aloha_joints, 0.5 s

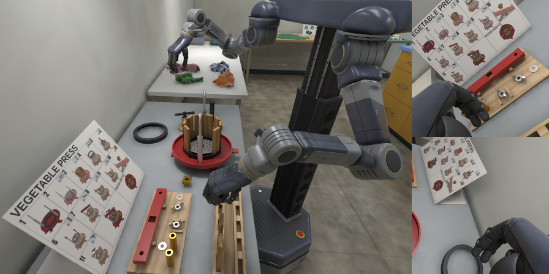R joints 94 69 -62 112 82 -86 -4, 397 -379 361, 0 0 -100, 97 26 0, 27, tips 15 26 125, 24 68 126, 6 68 125, -10 41 66, -21 39 60. L joints 63 45 -68 91 56 -71 -21, 524 253 187, 0 0 -100, -84 54 0, 23, tips 15 -28 124, 23 -65 125, 6 -66 125, -10 -40 66, -21 -39 59. Torso joints 638. Base. Camera 755 598 666, -38 -74 -55, -89 45 1
[1.092, 0.781, -1.195, 1.582, 0.974, -1.232, -0.361, 0.24, 0.015, -0.028, 0.124, 0.023, -0.065, 0.125, 0.006, -0.066, 0.125, -0.010, -0.040, 0.066, -0.021, -0.039, 0.059, 1.634, 1.208, -1.083, 1.959, 1.425, -1.493, -0.069, 0.28, 0.015, 0.026, 0.125, 0.024, 0.068, 0.126, 0.006, 0.068, 0.125, -0.010, 0.041, 0.066, -0.021, 0.039, 0.060, 0.638, 0.000, 0.000, 0.000]

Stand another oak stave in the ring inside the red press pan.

[1.076, 0.809, -1.151, 1.447, 1.023, -1.191, -0.461, 0.24, 0.015, -0.028, 0.124, 0.023, -0.066, 0.125, 0.007, -0.066, 0.125, -0.010, -0.040, 0.066, -0.021, -0.039, 0.059, 1.634, 1.208, -1.083, 1.959, 1.425, -1.493, -0.069, 0.29, 0.015, 0.026, 0.125, 0.024, 0.068, 0.126, 0.006, 0.068, 0.125, -0.010, 0.041, 0.066, -0.021, 0.039, 0.059, 0.638, 0.000, 0.000, 0.000]
